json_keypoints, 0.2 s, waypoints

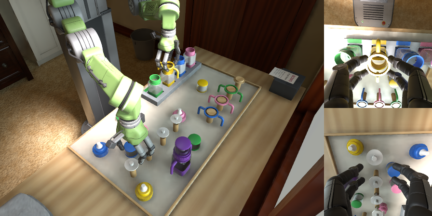R 547 -352 120, -1 1 -100, -100 -1 1, 67, tips 18 -41 147, 18 41 147, -18 41 147, -18 -41 146. L 359 71 140, 0 0 -100, -3 100 0, 43, tips 19 29 146, 18 -30 146, -18 -29 146, -18 29 146. Base. Camera 883 -626 760, -43 54 -72, 78 62 0
{"right": {"points": [548.5, -353.3, 240.3, 590.4, -351.8, 119.8, 503.9, -352.7, 120.8], "thumb": [18.4, -41.2, 146.5], "index": [18.4, 41.3, 146.7], "middle": [-18.4, 41.2, 146.7], "ring": [-18.4, -41.1, 146.5]}, "left": {"points": [358.6, 70.4, 259.8, 357.7, 102.1, 139.8, 359.8, 38.9, 139.8], "thumb": [18.9, 29.2, 146.2], "index": [18.4, -30.1, 146.1], "middle": [-18.4, -29.4, 146.1], "ring": [-18.4, 28.9, 145.9]}, "base": [0.0, 0.0, 0.000]}

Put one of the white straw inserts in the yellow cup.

{"right": {"points": [555.1, -363.3, 234.3, 598.2, -362.7, 114.2, 511.6, -363.5, 114.4], "thumb": [18.4, -40.9, 146.5], "index": [18.4, 41.1, 146.7], "middle": [-18.4, 41.5, 146.7], "ring": [-18.4, -41.8, 146.4]}, "left": {"points": [358.2, 70.9, 260.4, 357.5, 95.1, 140.4, 359.1, 46.7, 140.4], "thumb": [18.5, 16.6, 142.9], "index": [18.4, -12.2, 141.7], "middle": [-18.4, -11.6, 141.7], "ring": [-18.4, 11.3, 141.4]}}
